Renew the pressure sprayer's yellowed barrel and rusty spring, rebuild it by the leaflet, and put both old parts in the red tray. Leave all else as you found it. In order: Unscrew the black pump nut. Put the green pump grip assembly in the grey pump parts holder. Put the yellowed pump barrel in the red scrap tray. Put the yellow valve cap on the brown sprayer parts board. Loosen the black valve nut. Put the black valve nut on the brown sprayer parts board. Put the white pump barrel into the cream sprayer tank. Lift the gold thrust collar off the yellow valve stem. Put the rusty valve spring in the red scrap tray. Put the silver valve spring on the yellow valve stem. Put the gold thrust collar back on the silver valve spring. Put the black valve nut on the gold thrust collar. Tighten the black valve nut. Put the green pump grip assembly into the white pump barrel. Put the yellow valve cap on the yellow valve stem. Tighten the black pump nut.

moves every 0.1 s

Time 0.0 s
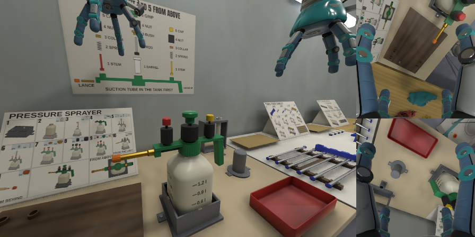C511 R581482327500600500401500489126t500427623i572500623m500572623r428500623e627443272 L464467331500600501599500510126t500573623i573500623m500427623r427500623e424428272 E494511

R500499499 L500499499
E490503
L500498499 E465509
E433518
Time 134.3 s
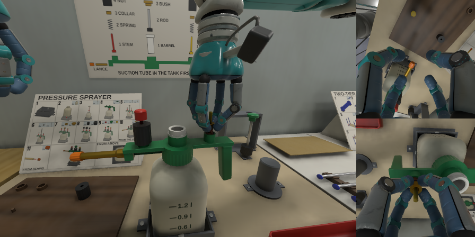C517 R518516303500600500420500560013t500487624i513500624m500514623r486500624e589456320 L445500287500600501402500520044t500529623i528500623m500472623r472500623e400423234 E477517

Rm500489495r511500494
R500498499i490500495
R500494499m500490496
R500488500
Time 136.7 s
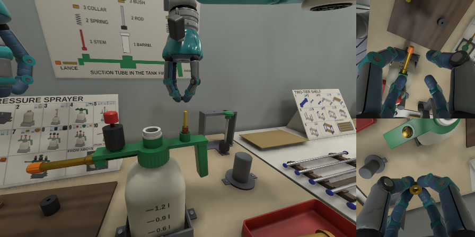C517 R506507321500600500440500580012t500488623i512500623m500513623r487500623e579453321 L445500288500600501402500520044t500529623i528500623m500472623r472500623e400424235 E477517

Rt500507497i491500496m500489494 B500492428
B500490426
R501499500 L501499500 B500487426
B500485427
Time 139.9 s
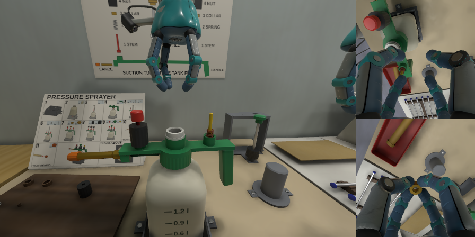C517 R572506293500600500513500599012t500488623i512500623m500513623r487500623e624453242 L505500311501600500444500583044t500529623i528500623m500472623r472500623e436423304 E521517

hold
hold
hold
hold
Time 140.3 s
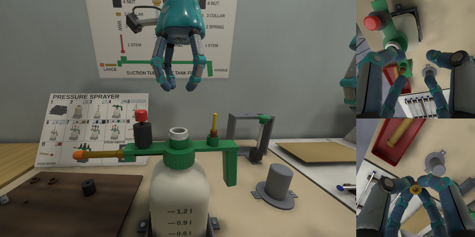C517 R573506292500600500514500599012t500488623i512500623m500513623r487500623e624453240 L506500311501600500445500583044t500529623i528500623m500472623r472500623e436423305 E522517

L505499495500510500500t500496500i495500500m500504500r504500500
Ri490499495m501490495r509499496 L510501491500522500500t500495500i494500500r505500500
L514502489500533500500t500495500i494500500m500504500
L515502488500541500500t500495500i495500500m500504500r505500500
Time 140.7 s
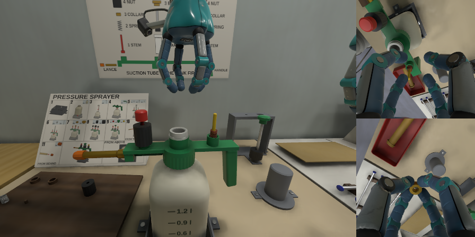C517 R573506292500600500514500599012t500488623i512500623m500513623r487500623e624453240 L509501308500600500471500596036t500524623i523500623m500475623r475500623e440426306 E522517

L516503487500545500500t500496500m500504500r505500500
L515503487500545500500t500499500m500502500r502500500
L515502488500544499500t500496499i493500497m500506498r506500498
L515502488500540499500t500499500i499500500m500502500r501500500e515508503
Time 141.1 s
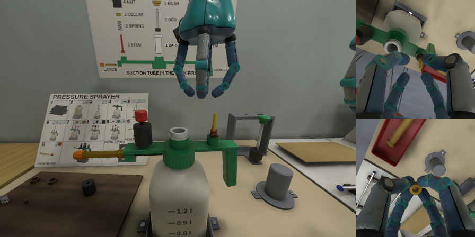C517 R573506292500600500514500599012t500488623i512500623m500513623r487500623e624453240 L516502303500600500536500593028t500520623i519500623m500479623r480500623e446431309 E522517

L513502489500532500500t500496499i494500498m500505498r506500498
L510501491500523500500t500501501i502500501m500500501r499500501
L505500495500512500500
hold
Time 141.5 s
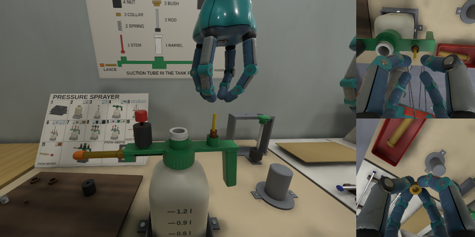C517 R573507292500600500514500599012t500488623i512500623m500513623r487500623e624453240 L521503300500600500566500575025t500519623i518500623m500481623r482500623e450433310 E522517

hold
hold
L499509499
L498521499
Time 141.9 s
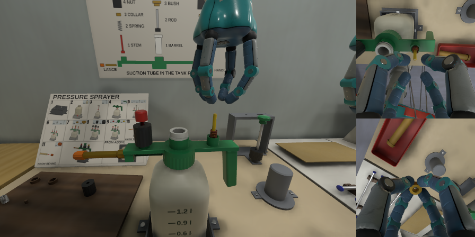C517 R573507292500600500514500599012t500488623i512500623m500513623r487500623e624453240 L521505300500600500566500575026t500520624i519500623m500480623r481500623e451434310 E522517

L499528499
L500527499
L499521499
L499515499
